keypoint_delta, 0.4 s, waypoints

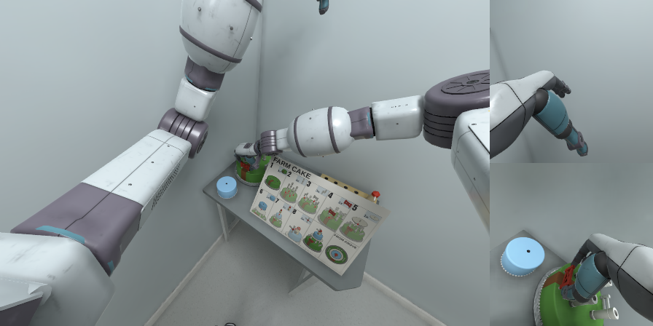R 3 592 580, 4 98 20, -79 -10 61, 33, tips 22 21 153, 22 93 154, 9 56 79. L 207 -30 589, 60 74 30, -32 57 -76, 119, tips 22 14 152, 30 -130 154, 6 -130 154. Base. Camera 689, 0 71 70, 100 0 0

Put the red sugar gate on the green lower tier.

R500508500503500497496499502t500499500i500501500m500500500 L500500500t500500500i500500500m500500500 B500500500
